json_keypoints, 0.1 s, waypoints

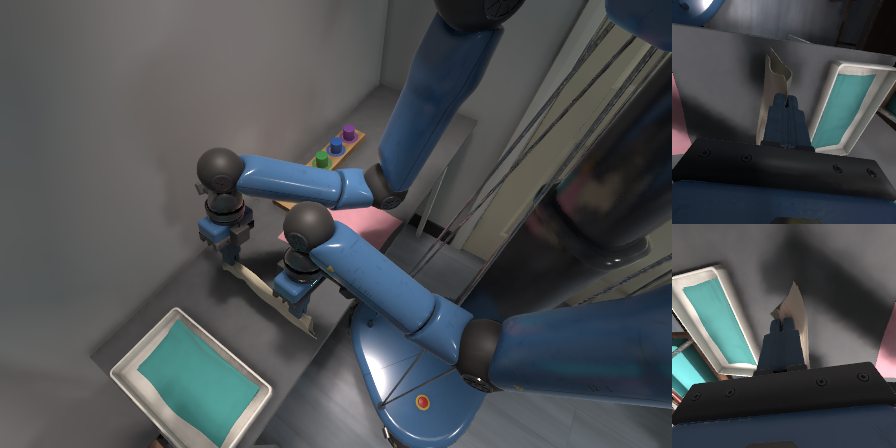R 502 -229 139, 22 15 -96, -80 -54 -26, 2. L 396 -72 139, 22 15 -96, 80 54 27, 2. Base. Camera 392 158 748, -18 -53 -83, -94 33 -1
{"right": {"points": [475.6, -246.9, 255.0, 510.5, -223.0, 142.1, 492.6, -235.1, 136.2]}, "left": {"points": [369.4, -89.5, 254.5, 405.0, -65.9, 141.8, 387.1, -77.9, 135.9]}, "base": [0.0, 0.0, 0.000]}

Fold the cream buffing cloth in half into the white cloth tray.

{"right": {"points": [477.7, -247.9, 276.7, 521.1, -217.7, 168.5, 505.7, -228.2, 161.3]}, "left": {"points": [370.9, -91.7, 276.1, 416.1, -61.1, 168.6, 398.0, -73.4, 160.1]}, "base": [-0.1, -0.1, 0.000]}
